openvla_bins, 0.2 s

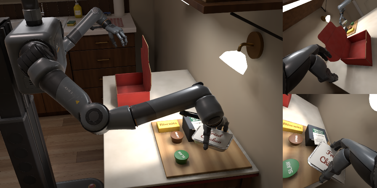R 264 163 996, 6 85 52, 54 -47 70, 96, tips 17 -10 123, 29 106 124, 6 100 125, -18 102 121. L -136 -311 1651, 35 86 38, -72 -1 70, 62, tips 17 -8 124, 27 -86 125, 6 -86 125, -13 -40 67. Base. Camera 770, -3 -87 -49

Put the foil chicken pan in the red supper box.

128 128 128 128 128 128 218 128 128 128 128 128 128 128 128 128 128 128 128 128 128 128 128 128 128 165 128 128 128 128 128 128 128 128 128 128 128 128 128 128 128
